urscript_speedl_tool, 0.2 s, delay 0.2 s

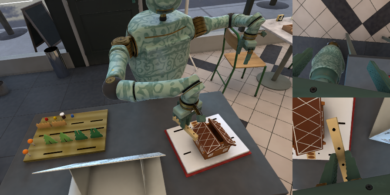R 126 585 441, -1 100 1, -84 0 -55, 17. L 550 563 913, 0 100 0, -4 0 -100, 110. Base. Camera 763, -5 69 73, 100 7 0

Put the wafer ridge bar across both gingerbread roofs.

speedl(in_tool([0.111, -0.195, -0.012, 0.01, -0.04, 0.46]), a=5) # right
rq_move(219) # right
speedl(in_tool([0.000, 0.000, 0.000, 0.00, 0.00, 0.00]), a=5) # left
rq_move(0) # left
set_base([0.000, 0.000, 0.00])
